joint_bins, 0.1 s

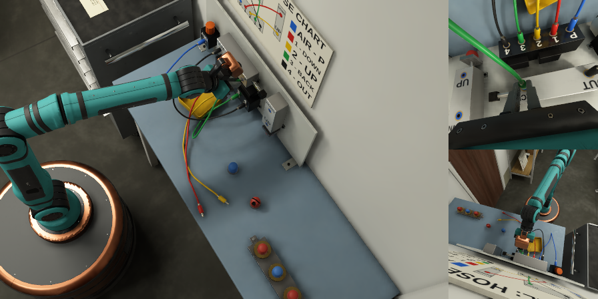R joints 24 1 97 17 36 -22, 777 -284 198, 74 -15 -66, 20 98 0, 13. Camera 160 -844 1600, 28 27 -92, 72 -69 2

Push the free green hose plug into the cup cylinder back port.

128 130 126 128 128 129 1
